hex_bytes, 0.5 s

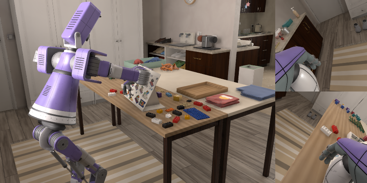R -96 612 1866, 0 100 0, -46 0 89, 78, tips 15 0 124, 24 94 125, 6 93 125, -10 40 66. L -739 609 2193, 0 100 0, 89 0 -46, 96, tips 15 12 123, 21 -106 124, 4 -106 125, -13 -107 122. Base. Camera 1498, -1 30 95, 100 3 0

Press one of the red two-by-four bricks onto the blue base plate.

8008008008008008002F2800800800800800800800800800800800800800800800800800800000800800800800800800800800800800800800DF88A3BA3
